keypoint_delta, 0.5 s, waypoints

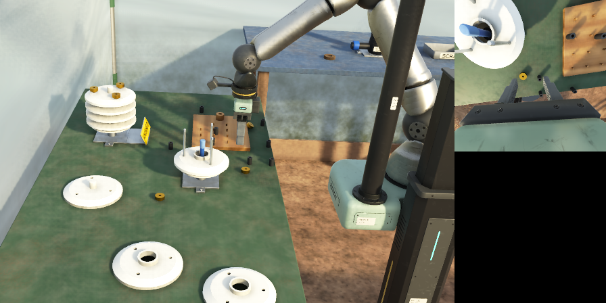R 79 669 1350, 0 100 0, 4 0 100, 54. Base. Camera 774, 3 47 88, 100 -6 0

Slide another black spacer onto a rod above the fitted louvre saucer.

R535548524499499501500499501 B500500500
